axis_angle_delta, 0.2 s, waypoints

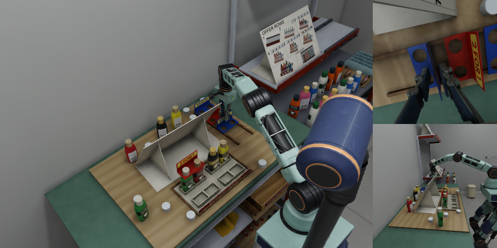R 652 -240 80, 0 0 -100, 100 1 0, 22. Base. Camera -199 662 1239, 57 -43 -70, -65 -76 -6

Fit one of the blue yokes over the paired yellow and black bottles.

position: 0.0 0.0 0.0; gripper: 0.0
base: 0.0 0.0 0.0
